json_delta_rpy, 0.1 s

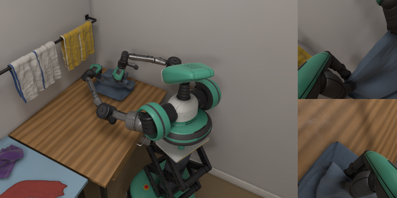R 603 48 972, 38 -38 -85, -28 82 -49, 0, tips 14 35 124, 22 51 126, 2 50 126, -12 47 121, -28 49 109. L 758 142 972, 43 -33 -84, -45 73 -51, 3, tips 18 -32 125, 21 -50 126, 8 -49 127, -13 -47 121, -28 -88 110. Base. Camera -462 719 1952, 55 -50 -67, -61 -79 9

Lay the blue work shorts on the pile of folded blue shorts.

{"right": {"position": {"x": -3.2, "y": 5.0, "z": -4.8}, "rotation": {"roll": 0.3, "pitch": 0.3, "yaw": -0.1}}, "left": {"position": {"x": -3.1, "y": 4.8, "z": -5.1}, "rotation": {"roll": 0.0, "pitch": 0.4, "yaw": -0.4}, "grip": 0.00}}
